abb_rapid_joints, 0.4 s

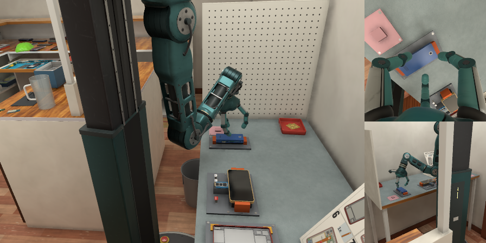R joints -62 0 123 27 -99 116, 219 309 79, 25 6 -97, 66 -74 13, 64, tips 0 -41 153, 35 20 153, -35 20 153. Torso joints 701. Base. Camera 316 -682 629, -27 84 -47, 96 28 -4
MoveAbsJ [-62.5,0.5,123.2,26.7,-99.2,115.6], vmax, fine, tool0;
g_MoveTo 64.1;
Set_thumb [0.0,-40.8,152.7];
Set_index [34.7,20.0,153.0];
Set_middle [-34.8,20.1,152.9];
Set_torso [701.4];
Set_base [0.0,0.0,0.0];

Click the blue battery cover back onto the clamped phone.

MoveAbsJ [-69.9,1.1,133.7,24.3,-107.0,125.9], vmax, fine, tool0;
g_MoveTo 87.4;
Set_thumb [0.0,-52.5,152.6];
Set_index [45.0,26.0,152.8];
Set_middle [-45.1,26.1,152.9];
